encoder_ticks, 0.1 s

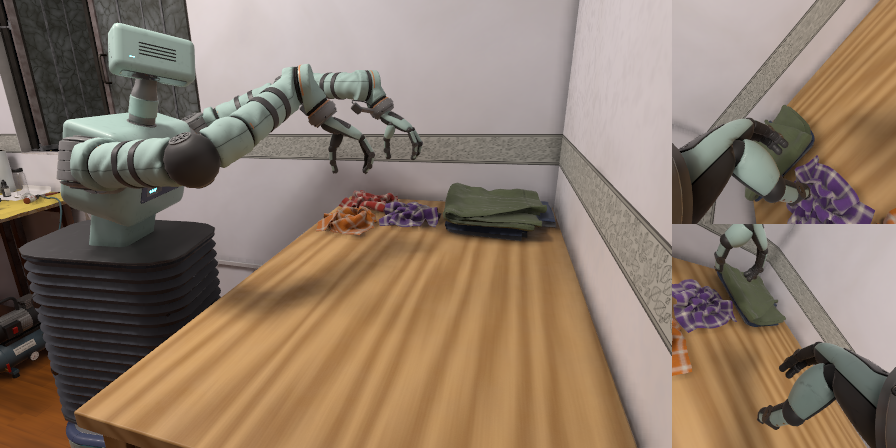R joints 102 46 -49 89 97 -112 88, 648 -80 982, 0 0 -100, 99 12 0, 52, tips 12 7 105, 18 72 105, 4 72 106. L joints 127 46 -101 57 121 -64 43, 750 127 974, 0 -1 -100, -98 22 0, 52, tips 12 -7 104, 17 -72 105, 3 -71 105. Torso joints 116. Base. Camera 790 -995 1160, -18 93 -31, 98 18 -4
3207,2569,1487,3059,3146,778,3050,52,12,7,105,18,72,105,4,72,106,3488,2573,896,2696,3423,1325,2542,52,12,-7,104,17,-72,105,3,-71,105,116,0,0,2048

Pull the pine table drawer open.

3207,2566,1486,3055,3144,780,3047,53,12,7,105,18,72,105,4,72,106,3485,2571,897,2691,3424,1326,2538,52,12,-7,104,17,-72,105,3,-72,105,116,-59,5,2019
